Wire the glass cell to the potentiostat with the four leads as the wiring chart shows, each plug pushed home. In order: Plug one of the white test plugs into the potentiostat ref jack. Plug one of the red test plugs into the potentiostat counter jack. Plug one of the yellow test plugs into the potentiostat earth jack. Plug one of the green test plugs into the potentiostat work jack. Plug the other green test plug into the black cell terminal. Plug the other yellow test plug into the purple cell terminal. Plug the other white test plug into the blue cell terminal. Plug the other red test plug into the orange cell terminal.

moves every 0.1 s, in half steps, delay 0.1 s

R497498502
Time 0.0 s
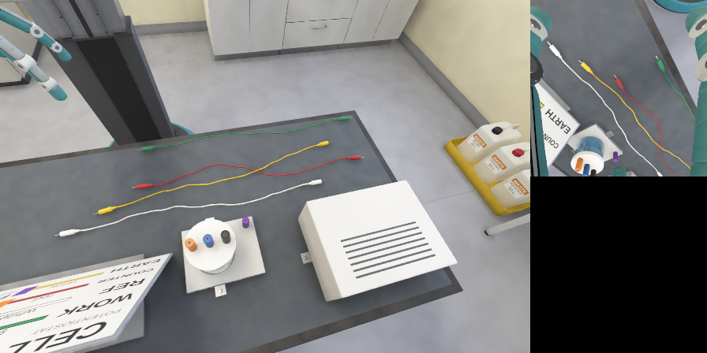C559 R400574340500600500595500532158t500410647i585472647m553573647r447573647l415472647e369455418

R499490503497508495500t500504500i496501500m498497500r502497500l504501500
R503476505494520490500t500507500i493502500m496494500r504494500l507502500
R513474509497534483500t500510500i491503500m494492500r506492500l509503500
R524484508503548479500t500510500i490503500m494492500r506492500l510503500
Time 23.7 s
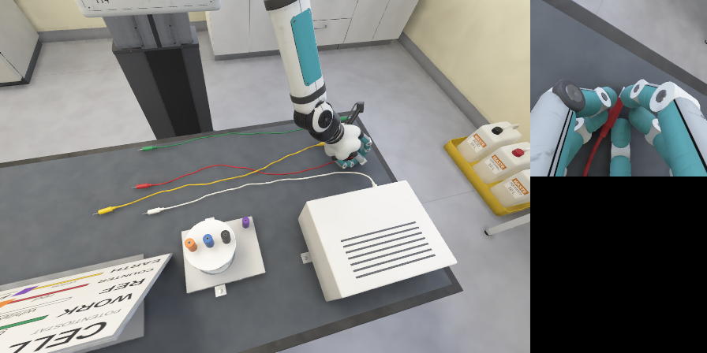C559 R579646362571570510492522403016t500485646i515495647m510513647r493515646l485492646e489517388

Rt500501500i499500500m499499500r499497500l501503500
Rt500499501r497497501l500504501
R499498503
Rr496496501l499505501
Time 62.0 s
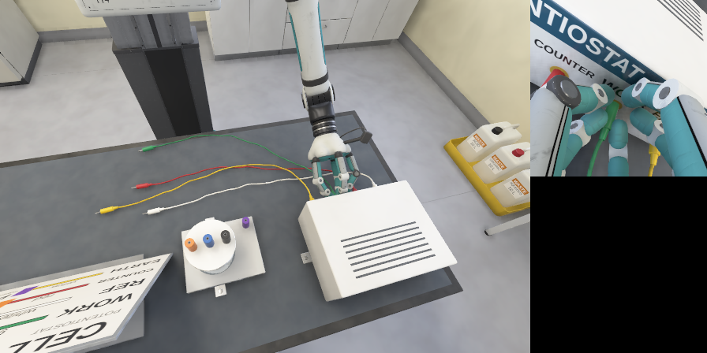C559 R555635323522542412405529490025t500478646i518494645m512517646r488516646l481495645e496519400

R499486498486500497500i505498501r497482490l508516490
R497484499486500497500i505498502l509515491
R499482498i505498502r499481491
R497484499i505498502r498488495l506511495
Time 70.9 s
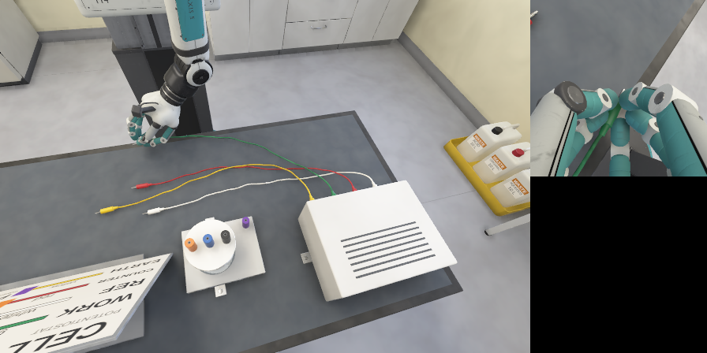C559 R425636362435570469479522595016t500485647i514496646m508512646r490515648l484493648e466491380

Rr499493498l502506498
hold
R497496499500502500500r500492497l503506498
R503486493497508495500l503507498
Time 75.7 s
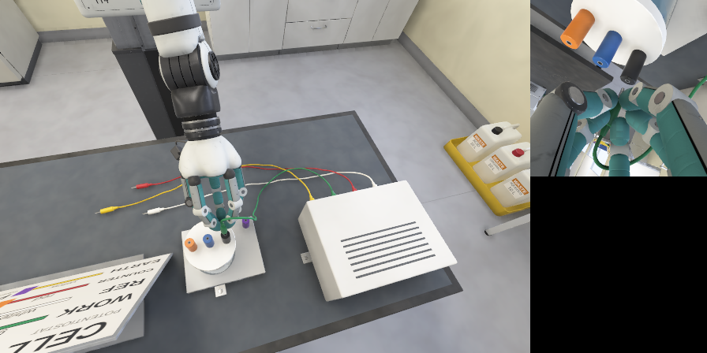C559 R489609295519573434597478503015t500485647i514496646m508512646r491514647l485495647e450476382

R498506501r495481492
R497502502r495480492l510517490
R497502502
R497504502r495480491
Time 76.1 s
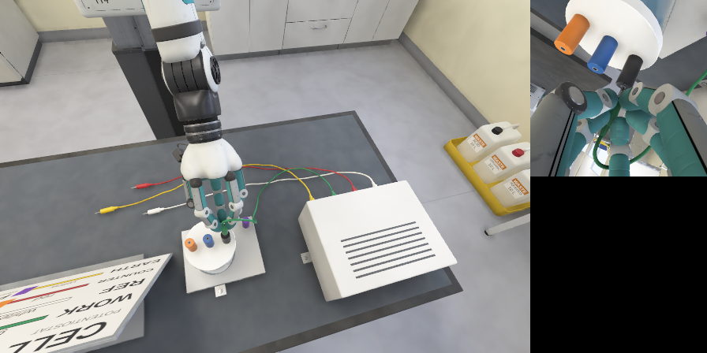C559 R489611295519573434597478503014t500485647i514496646m508512646r491513647l485495647e450477382

R497504499l511517490
R498502501
R497500502l511518490
Rr495479491
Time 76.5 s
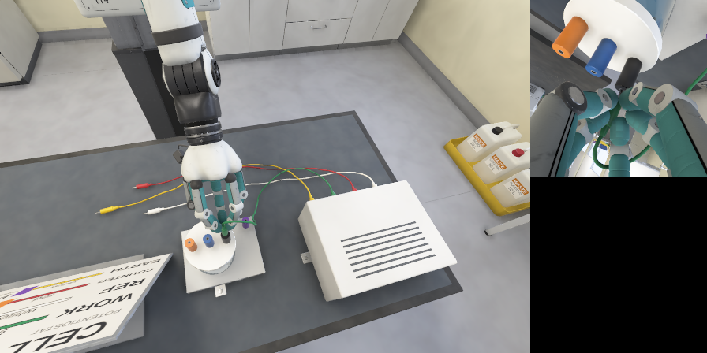C559 R489611295519573434597478503014t500485647i514496646m508512646r491513647l485495647e451478381

hold
hold
R497504502l512518489
R497508502r495478490
R497510502
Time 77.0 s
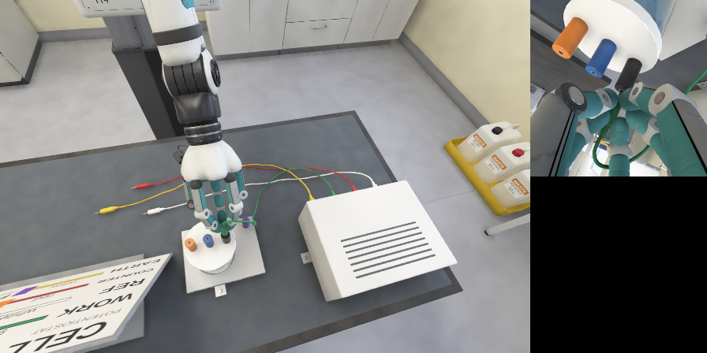C559 R489612295519573434597478503015t500485647i514496646m508512646r491513647l485495647e451478381

R498514504
R498514504l513519489
R497516502
R497518502l514519488
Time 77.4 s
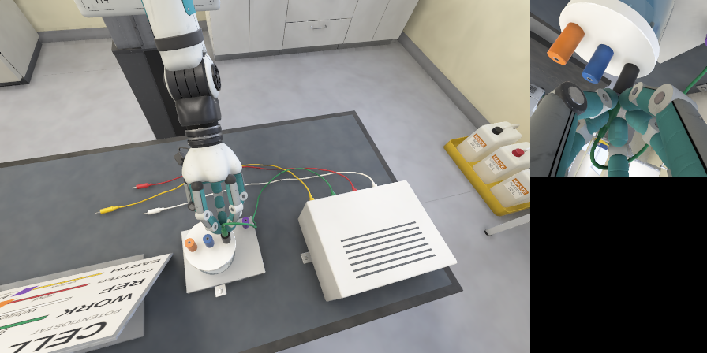C559 R489614295519572434597478503015t500485647i514496646m508512646r489513647l484495647e452480380

R497516502r498477489l515519488
R497512502
R497510502l515519487
Rr499477489l516519487
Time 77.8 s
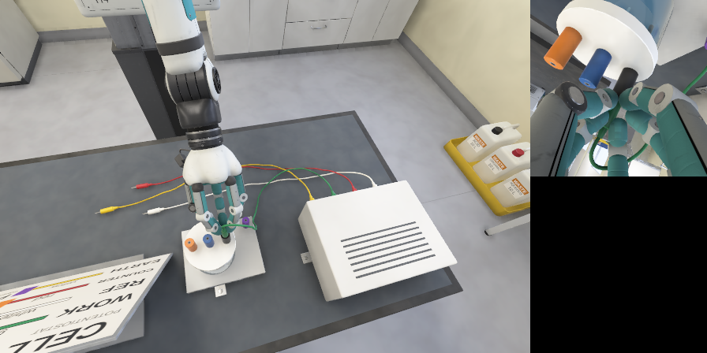C559 R489615295519572433597477503015t500485647i514496646m508512646r489513647l484495647e452480379

Rr499476489
Rt500498500i502499500m501502500r498478489l515519487
R498508504t500495500i505498500m503505500r496481489l511518488
R496506505t500493500i507497500m504506500r495483489l508517488
R495506508r494484490l508517488
R495506510l508516489
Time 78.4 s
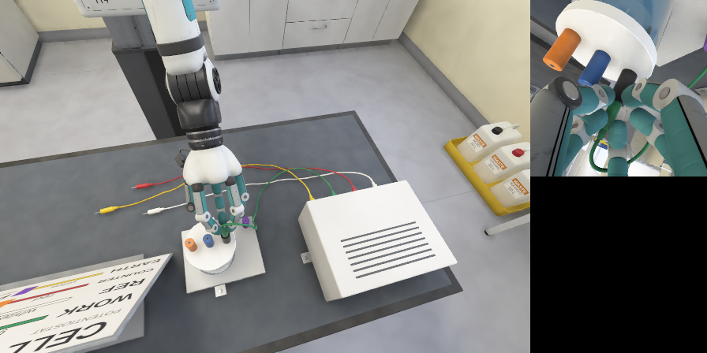C559 R489615295519573434597478503025t500479647i519494646m512517646r487515645l481495646e452480379

R494504513r496483492l509516490
R493502516r498483492l510515490
R494500518502500499500l512514490
R493500519
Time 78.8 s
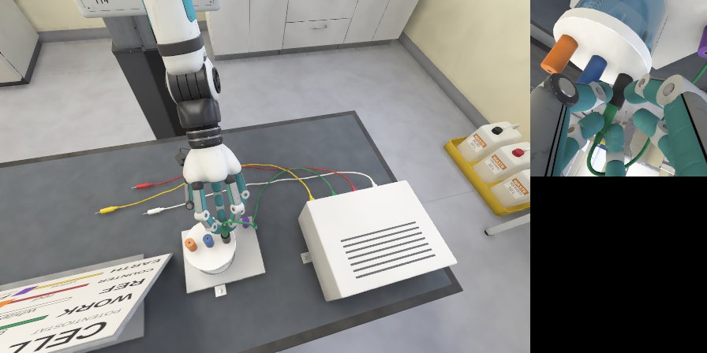C559 R488616297519573434597477503030t500478647i521493647m513518646r482517646l476496646e452480380

R490500522
R492500524r503481491l515513490
R494496518r503498500l499500502
R494498518t500498500i502500500m502502500r502506502l492496504
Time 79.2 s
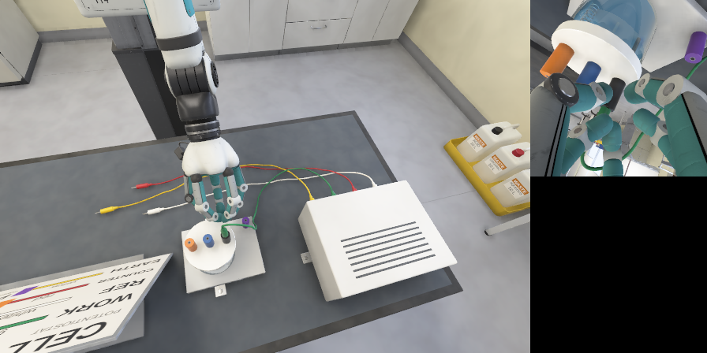C559 R487616301519573434597477503026t500478647i521493647m513518646r484511644l485500641e452479381

R493496519t500497500i503499500r502508503l490494505
R492492524r500506502
R490488530r500505501l496495502
R490484532
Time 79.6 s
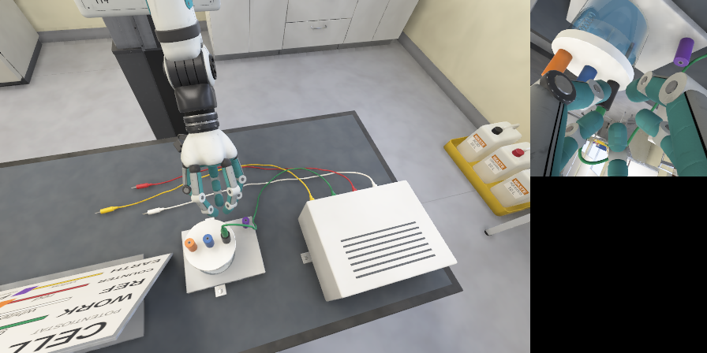C559 R485615306519573434597477503033t500475647i524492647m514520646r486518646l476494646e451476383

R488478538r500502500l500498500
R487474539
R490482525
hold
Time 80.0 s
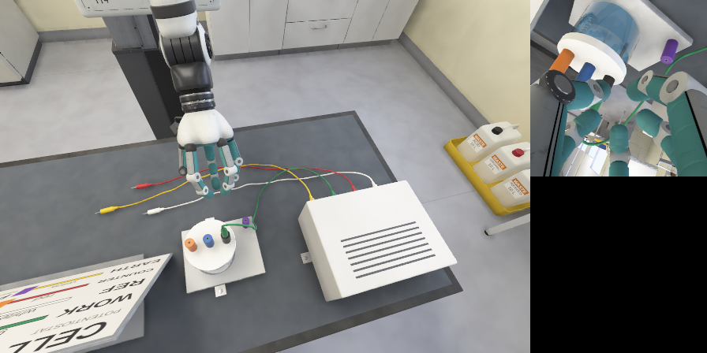C559 R483610313519573434597477503034t500475647i524492647m514520647r486520646l476492646e449471388

hold
hold
R487474501505484508500
R473452503510466520500
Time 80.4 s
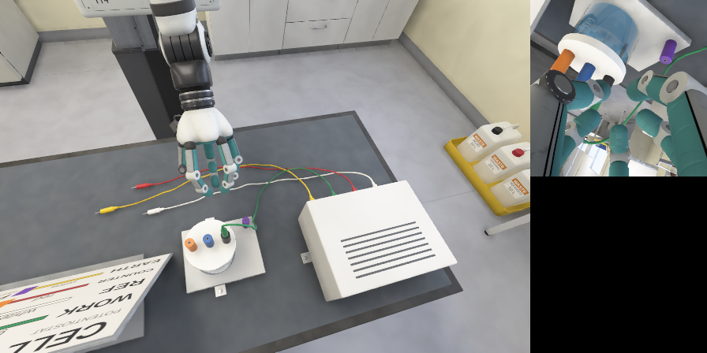C559 R482607313521576438598482511034t500475647i524492647m514520647r486520646l476492646e447469390

R449448501515454531500
R438460499518448536500
R450476496513464528500
R469492496508482516500
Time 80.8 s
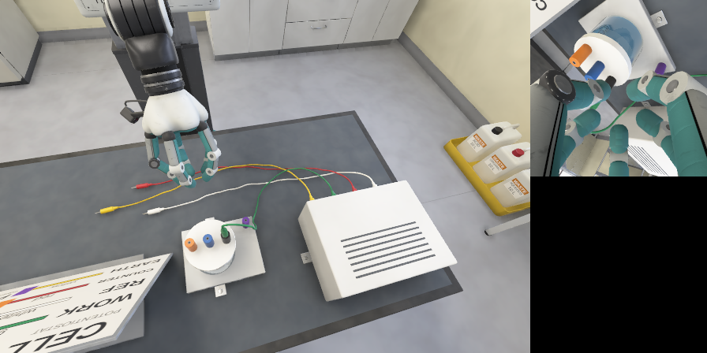C559 R472601313520586452592501539034t500475647i524492647m514520647r486520646l476492646e437462395

R483498499505490508500
R482498502504492507500
R479498501504492510500
R477498500502492511500
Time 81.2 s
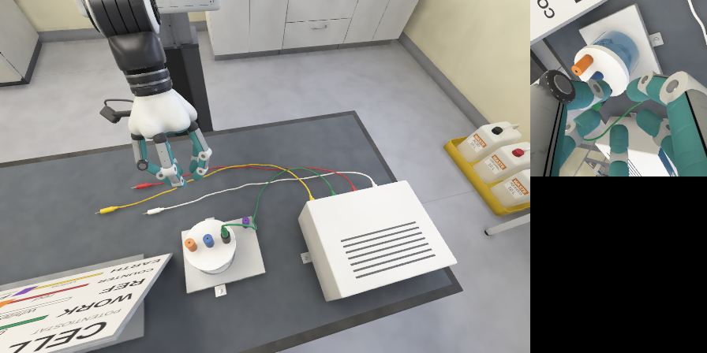C559 R468601313517588457589505546034t500475647i524492647m514520647r486520646l476492646e435462395

R478498499502492511500
R480498498502492511500
R481498500504492510500
R479498501504492510500
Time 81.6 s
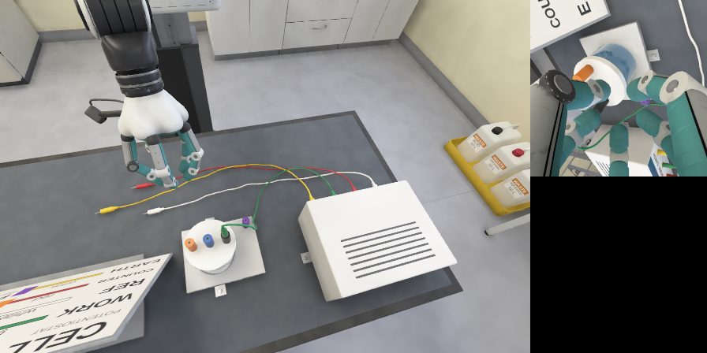C559 R464601313513590459585511552034t500475647i524492647m514520647r486520646l476492646e434462395

R467504500506486517500
R440514498513476532500
R418526497517470546500
R411536497517468550500
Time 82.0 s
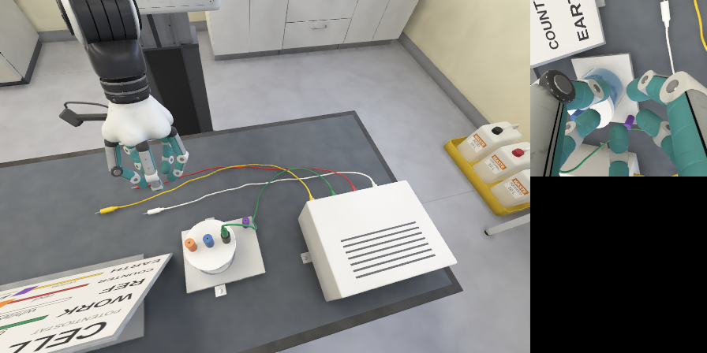C559 R450605312495595469568526569034t500475647i524492647m514520647r486520646l476492646e434464391

R414542497517470550500
R416550498517470550500
R420556500520470551500
R425562500520468551500
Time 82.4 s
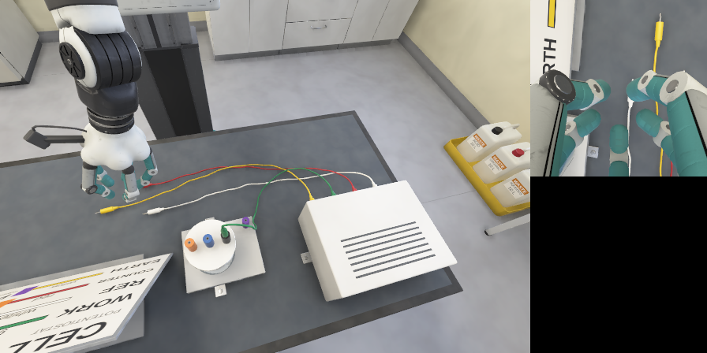C559 R431617311465591478537535586034t500475647i524492647m514520647r486520646l476492646e436473380

R432564500519468549500
R440564502518468548500
R449560501517470542500
R459554502515472535500
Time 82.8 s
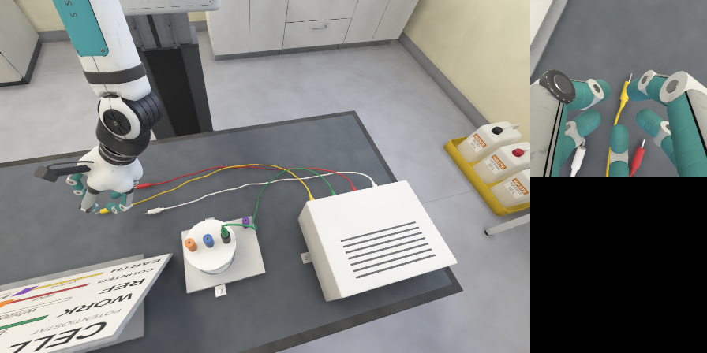C559 R418631311441578479504529595034t500475647i524492647m514520647r486520646l476492646e440488368

R468548506512476530500
R479540504510482524500
R488526503507488515500
R495510503501494506500
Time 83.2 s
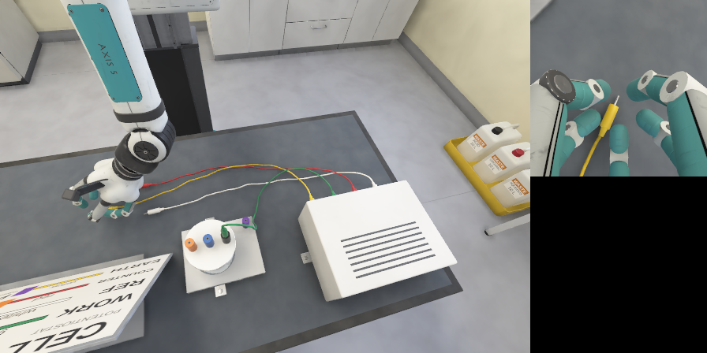C559 R413638311432570476489522597034t500475647i524492647m514520647r486520646l476492646e443499362

hold
hold
hold
R494514509502498499500
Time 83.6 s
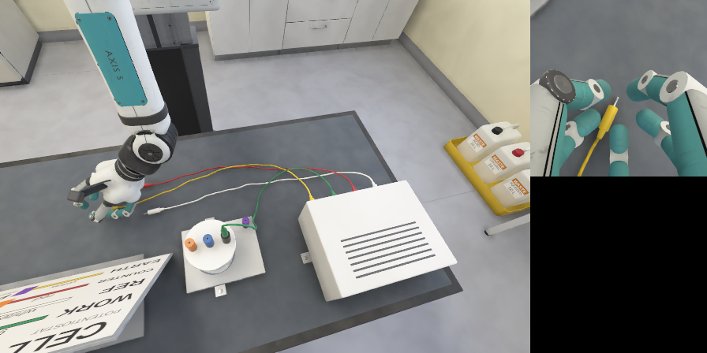C559 R413638311432569476488523597034t500475647i524492647m514520647r486520646l476492646e444499362

R491526515
R491524513500498500500
R496518505
R498512501
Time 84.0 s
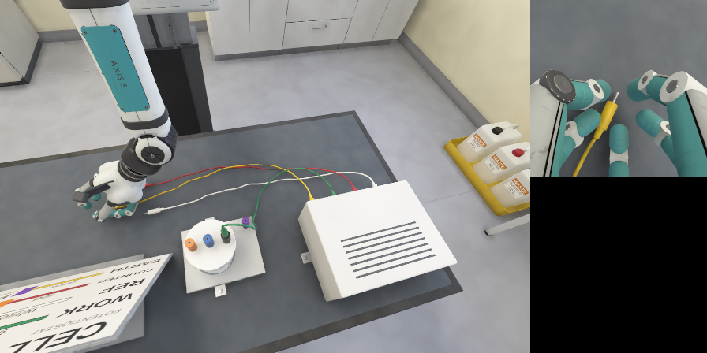C559 R412643313433569475487522597034t500475647i524492647m514520647r486520646l476492646e444503360

R498510501t500502500i499501500m499499500r501499500l501501500
R498506501t500505500i495502500m497496500r503496500l504502500
R498504501t500505500i492503500r504493500l507503500
R498504501t500505500i495502500m497496500r502496500l503502501
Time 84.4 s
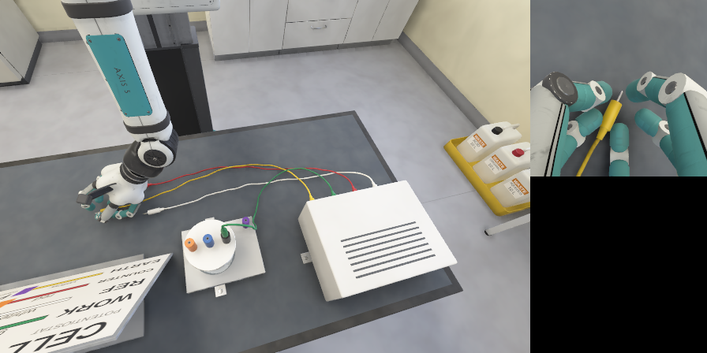C559 R412645313433570475487522597025t500479647i519494647m512517647r489517647l481493646e444505360

R497506502t500505500i495502500m497496500r502496500l504502501
R497506502t500505500i496501500m497496500r502496500l504502500
R496506500t500503498i495501498m497496498r501495498l503503498
Rt500506497i490503495m494492495r504491496l508505496
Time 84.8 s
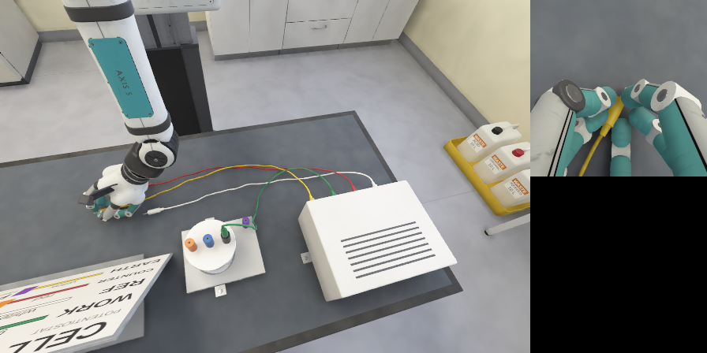C559 R412646313433570475487522597015t500485646i514495646m509512646r494514646l486492646e444506359

Rt500508496i487504493m493490493r505487493l511507494
hold
Rt500503499i496502499m498497499r502492497l505505497
Rt500499500i501500501m501501501r499495499l501504499
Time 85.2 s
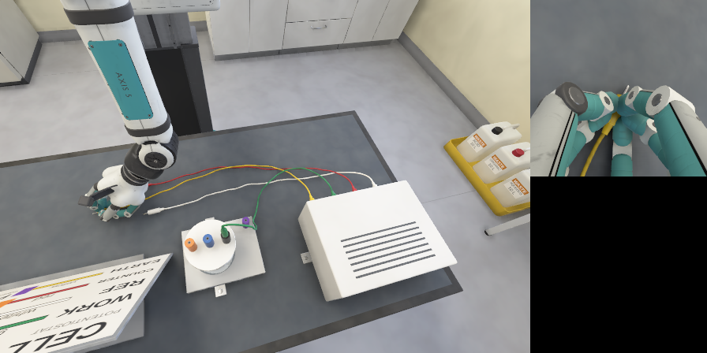C559 R412646313433570475487522597010t500488645i509497644m507509644r495514646l488493645e444506359

Rt500497502i505499503m502503503r496499501l497503501
R499496503
R499492503r496498501l497504501
R498486501r496497500l498505501
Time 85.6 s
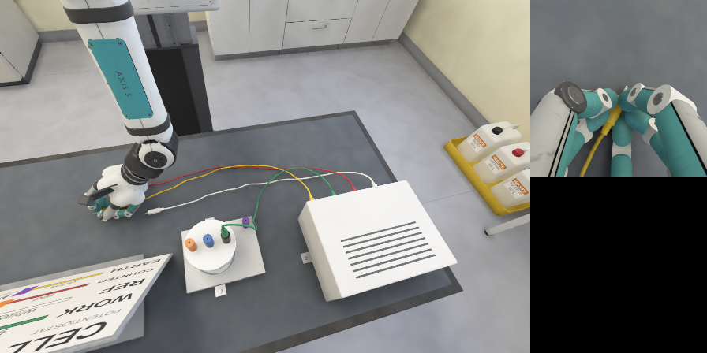C559 R412645313433570475487522597015t500485647i513496647m509512646r492515647l484493647e444505359

R498480501r496496500l499505500
R498474501r497495499l501505500
R498470501r498494499l502505499
R497468502r499493498l503506498
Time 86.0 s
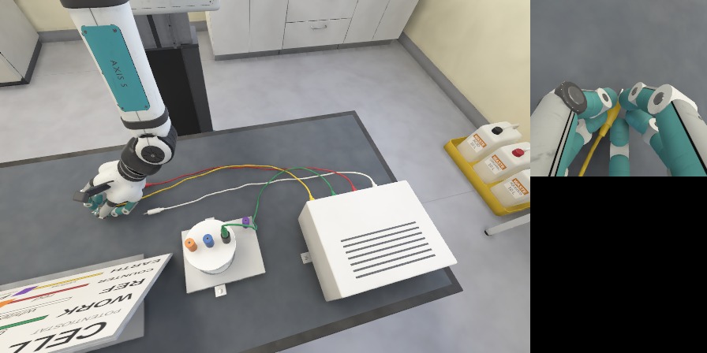C559 R412640313433570475487522597016t500485647i514496647m509512647r489515648l482494649e444501361

R498470501l504506498
R498480501r500492497l505506497
Rl505507497
Rr500491496l505507496
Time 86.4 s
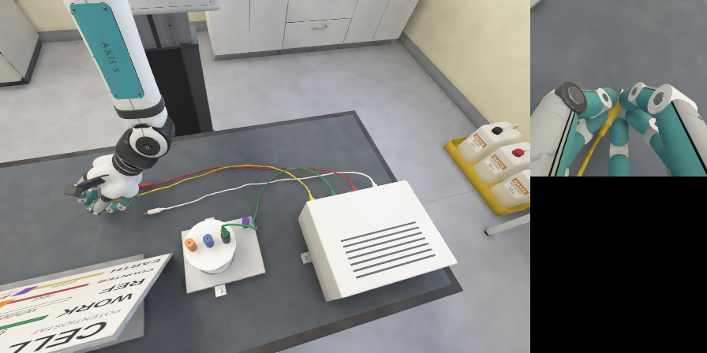C559 R412636313433570475487522597016t500485647i514496647m509512647r490515648l483494648e443497363

Rr501491496l506507496
hold
Rr500490496l506508496
hold
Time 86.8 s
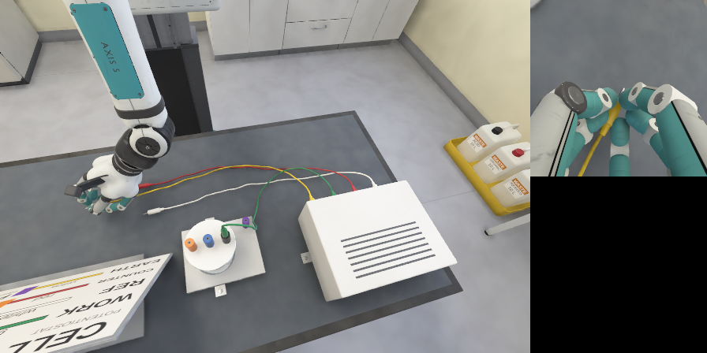C559 R412636313433569475487522597015t500485647i514496647m509512647r491514647l484494647e443497363

R504494502500502496500
R518482503493510485500r500489496l506509496
R537470503487518475500
R556466503485522465500r500489495l506509495
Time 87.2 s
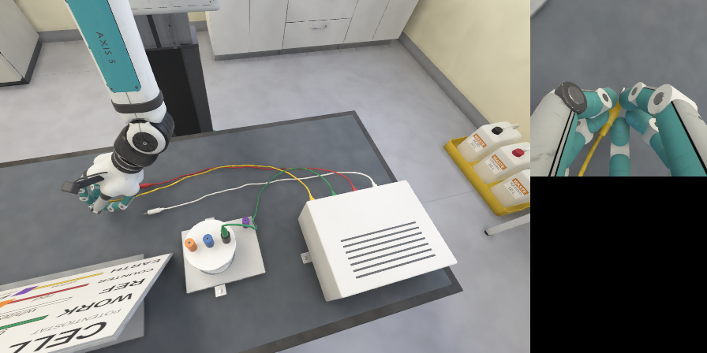C559 R419632313441577476500529596015t500485647i514496647m509512647r492514647l485494647e443492366

R569466501482524457500r499488495l506510495
R579464498480526453500
R584464499481530451500
R589466499483530450500r498488495
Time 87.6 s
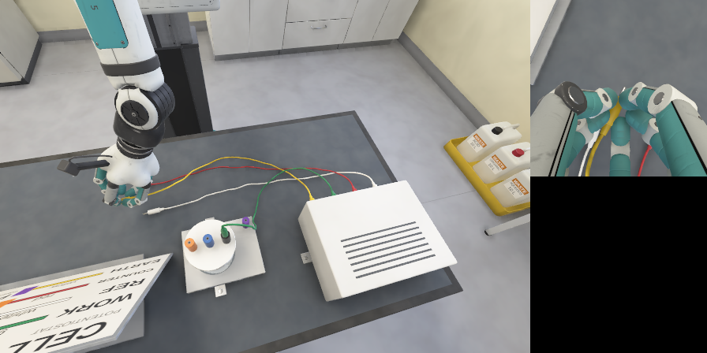C559 R438625313466590474531537587014t500485647i514496647m508512647r492514647l486494647e442480375

R591468498484528448500l506511495
R591468498486530447500r498487495
R593470498486530447500r497487495l506512495
R598472498488530446500
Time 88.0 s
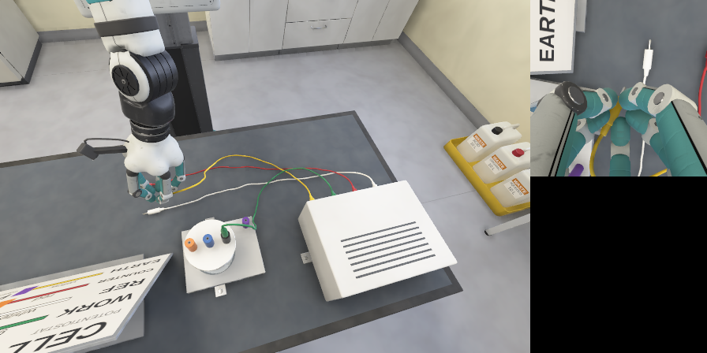C559 R457619313492595469559530575014t500485647i514496647m508512647r492514647l486494647e442473382

R595478497489528448500
R588486497489528453500r497486495
R582492498491526456500l506513495
R573500499492524460500r496486495
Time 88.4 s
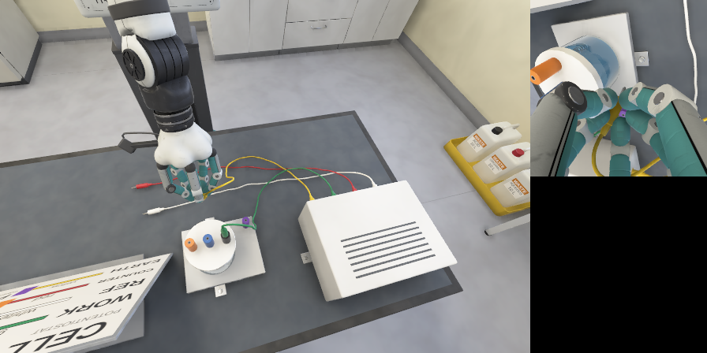C559 R481615311520589460582506556015t500485647i514496647m508512647r492514647l485494647e444472384

R559512501492524465500
R552518500492524468500r496485495l506514495
R547524499490524469500
R538536497490526469500l506514494
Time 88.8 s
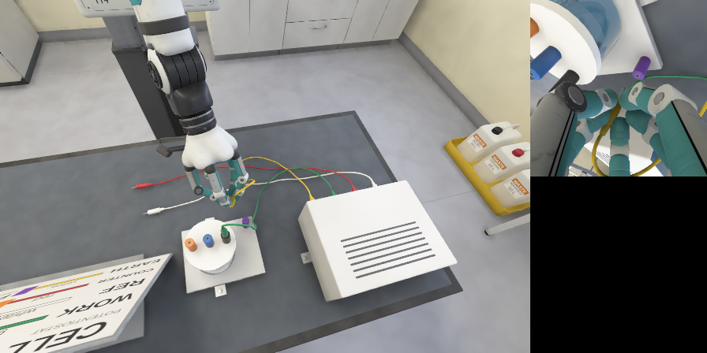C559 R493620310533580449591488540015t500485647i514496647m508512647r491514647l485494647e449477381

R527546497491526475500r497484494l507514494
R515542498492520484500
R506530501495512492500r497484493l507515493
R499512503
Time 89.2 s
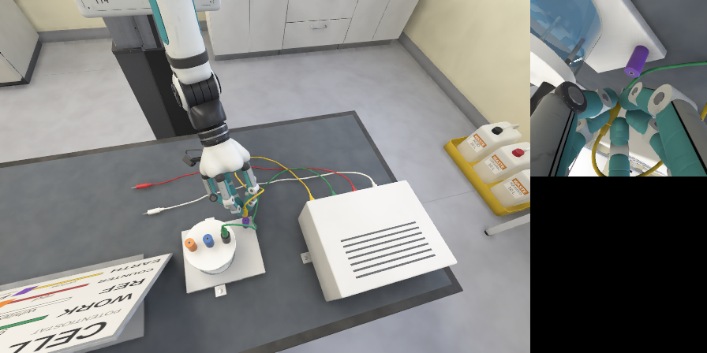C559 R496628310534574442594480528015t500485647i514496647m508512647r491514647l485494647e456486377

Rr497483493l508515493
R497498502
Rr497483493
Rl508516493
hold
R498502501499500498500r497482493
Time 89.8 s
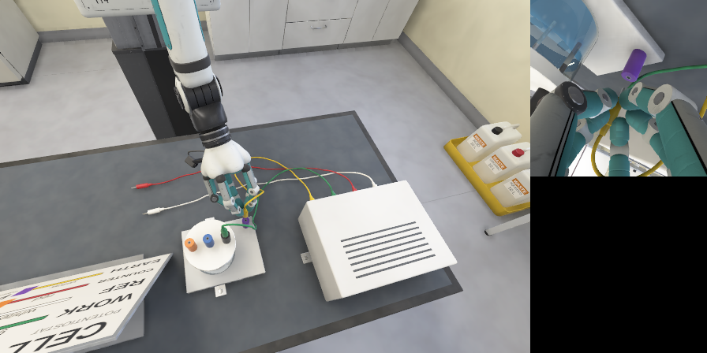C559 R496628310534574442594480528015t500485647i514496647m508512647r491514647l485494647e456486376

R498508501r497482492l508516492
R498510501499500498500
R498508501l509517492
R498508501r497481492
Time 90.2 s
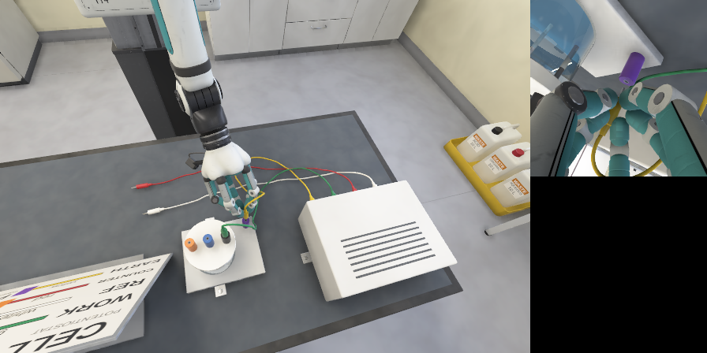C559 R497630310535573441593479529015t500485647i514496647m508512647r491513647l485494647e457488375

R498506501
R498504501
R498502501l509518492
R498502501
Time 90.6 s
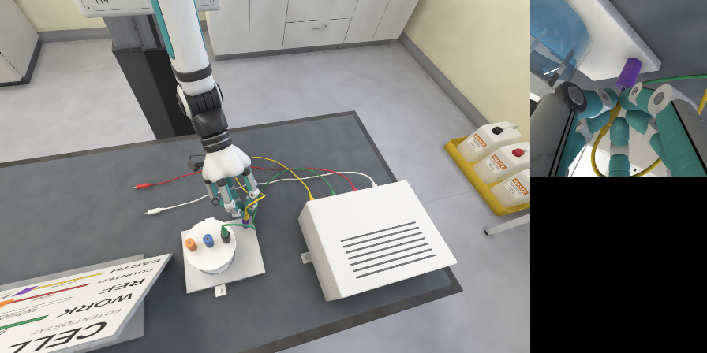C559 R497632310534573441593479528015t500485647i514496647m508512647r491513647l485494647e457490374

R497502502
Rr497480491
Rl510518491
hold
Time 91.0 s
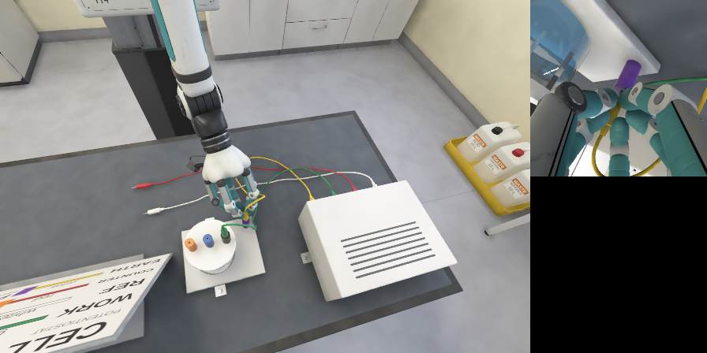C559 R497632310535573441593479529015t500485647i514496647m508512647r491513647l485494647e457490374

Rr497479491
hold
R498502501l510519490
R498506501r497479490l511519490
R498512501
R497514502r497478490
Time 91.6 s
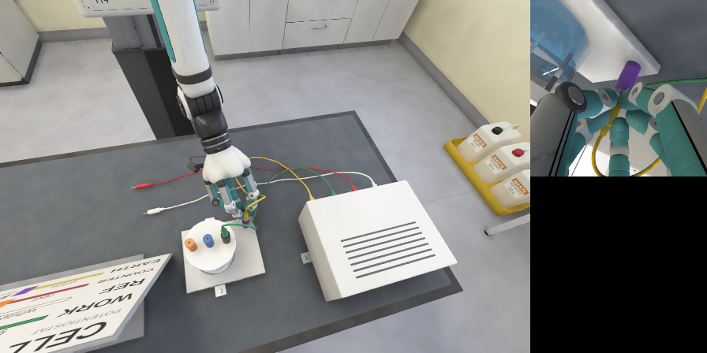C559 R497634310535573441593479529015t500485647i514496647m508512647r491514647l485495647e458491374

R497514502
R497516502
R498518504l512519489
R497516502r498477489
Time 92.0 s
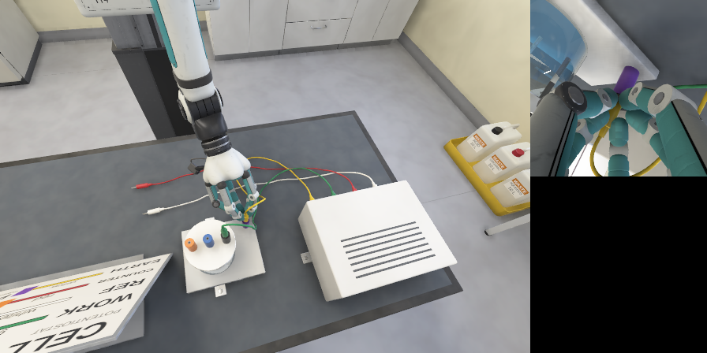C559 R497636310535572441593479529015t500485647i514496647m508512647r490514647l484495647e458493373

Rr499477489l513519489
hold
hold
R498508504t500497500i503499500m502503500r498479489l511518489
R496506505t500494500i507498500m504506500r495482490l507517490
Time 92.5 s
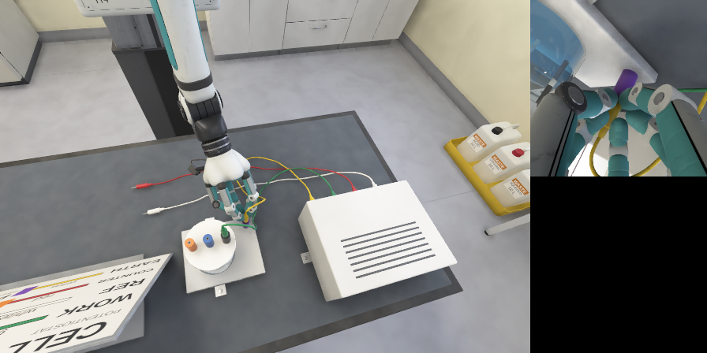C559 R497636310535572440593479529017t500483647i515495647m509513646r490514647l483495647e459493373

R494508506t500494500m504506500r494483490l506517490
R494508509i505498500r495484490l506517490
R491506513r496484491l506516491
R490504514l508515491
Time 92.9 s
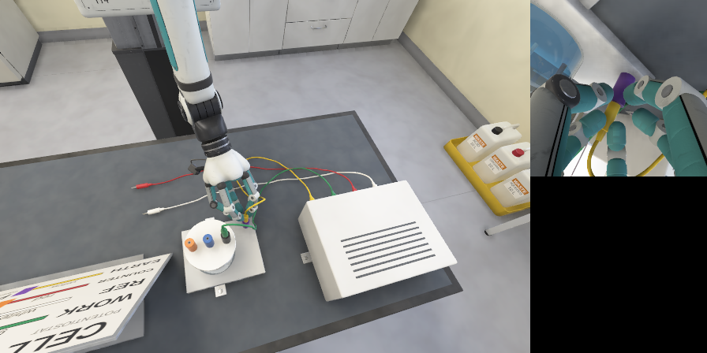C559 R496637310535573441593479529028t500478647i520493647m513518646r485516646l478496646e459493372

R489502516r499483491l509514491
R488500519
R487500520r502482491l512513491
R486500523l514513491
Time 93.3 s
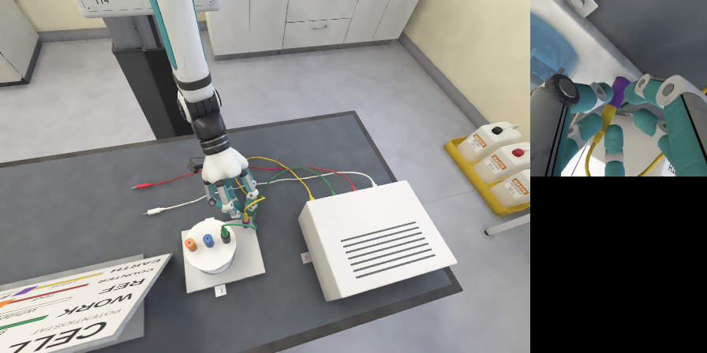C559 R494637313534573441593479528027t500478647i521493647m513518647r483511643l479501643e458493373

R489496516r502498500l503500500
R491498515t500498500i502499500m501502500r499505503l497495503
R488496519t500497500i503499500m502502500r499507503l493495503
R487494520r500507502l494495502
